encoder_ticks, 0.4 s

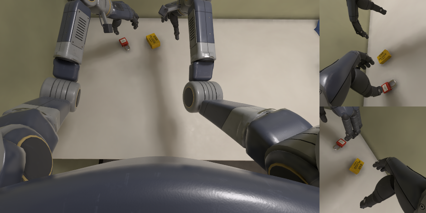R joints -21 50 20 61 -1 -74 -24, 656 -46 168, 1 0 -100, 88 47 0, 96, tips 15 -11 123, 21 105 124, 4 106 126, -13 106 122, -28 104 103. L joints 18 50 -31 63 46 -74 -56, 652 148 167, 23 12 -97, -47 88 -1, 66, tips 15 -7 124, 22 -87 125, 4 -87 125, -13 -88 122, -27 -90 109. Torso joints 649. Base. Head 0 69. Camera 91 2 683, 36 0 -93, 0 -100 0
1804,2618,2270,2741,2037,1203,1774,96,15,-11,123,21,105,124,4,106,126,-13,106,122,-28,104,103,2255,2621,1698,2768,2566,1210,1409,66,15,-7,124,22,-87,125,4,-87,125,-13,-88,122,-27,-90,109,649,0,0,2048,2047,2830

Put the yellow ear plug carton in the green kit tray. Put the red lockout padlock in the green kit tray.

1805,2618,2270,2741,2038,1203,1773,96,15,-11,123,21,105,124,4,106,125,-13,106,122,-28,104,103,2254,2621,1698,2767,2565,1210,1409,66,15,-7,124,21,-87,125,4,-87,125,-13,-88,122,-28,-89,109,649,7,45,2048,2047,2830
